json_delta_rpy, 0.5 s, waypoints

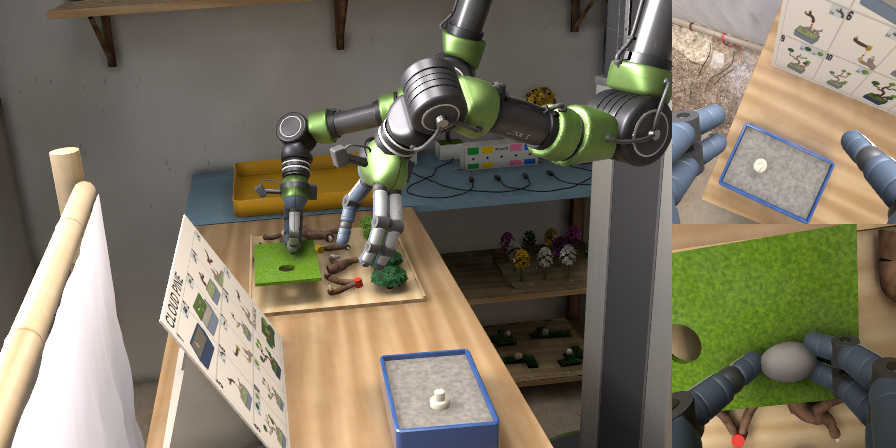R 482 -427 92, 11 -5 -99, -38 -93 0, 29, tips 0 -23 145, 12 23 146, -12 23 146. L 608 160 311, 39 2 -92, -4 -100 -4, 85, tips 0 52 146, 12 -50 147, -12 -50 147. Base. Camera 1070 1118 734, -38 -86 -34, -90 43 -6

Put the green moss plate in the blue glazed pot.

{"right": {"position": {"x": 2.0, "y": 27.3, "z": 2.3}, "rotation": {"roll": 0.4, "pitch": -0.4, "yaw": -0.1}, "grip": 0.12, "thumb": {"thumb_x": 0.0, "thumb_y": 20.3, "thumb_z": -7.5}, "index": {"index_x": 0.0, "index_y": -16.1, "index_z": -5.0}, "middle": {"middle_x": 0.0, "middle_y": -16.2, "middle_z": -5.0}}, "left": {"position": {"x": -0.1, "y": -0.4, "z": 0.1}, "rotation": {"roll": 0.6, "pitch": 0.5, "yaw": -0.2}, "thumb": {"thumb_x": 0.0, "thumb_y": 0.3, "thumb_z": 0.0}, "index": {"index_x": 0.0, "index_y": 0.0, "index_z": 0.3}, "middle": {"middle_x": 0.0, "middle_y": 0.0, "middle_z": 0.3}}, "base": {"forward": -0.4, "left": -0.1, "turn_left": 0.0}}
